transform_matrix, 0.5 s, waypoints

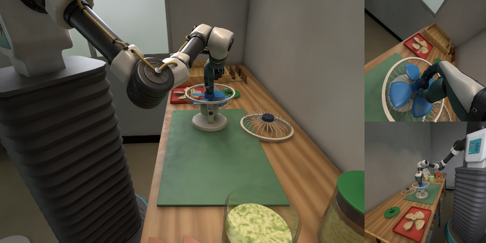R 440 -358 178, -1 0 -100, 73 68 -1, 26, tips 15 27 124, 24 67 125, 7 68 125, -9 40 62, -21 39 56. Base. Camera -259 -802 490, 66 57 -49, 63 -77 -5
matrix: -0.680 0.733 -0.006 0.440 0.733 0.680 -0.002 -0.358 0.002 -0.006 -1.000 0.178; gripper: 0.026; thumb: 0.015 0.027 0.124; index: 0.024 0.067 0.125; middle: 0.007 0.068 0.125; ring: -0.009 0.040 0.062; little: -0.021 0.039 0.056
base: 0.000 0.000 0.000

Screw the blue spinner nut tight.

matrix: 0.225 0.974 0.009 0.439 0.974 -0.225 -0.001 -0.357 0.001 0.009 -1.000 0.179; gripper: 0.010; thumb: 0.017 0.039 0.121; index: 0.023 0.061 0.123; middle: 0.006 0.058 0.122; ring: -0.010 0.041 0.057; little: -0.021 0.040 0.052
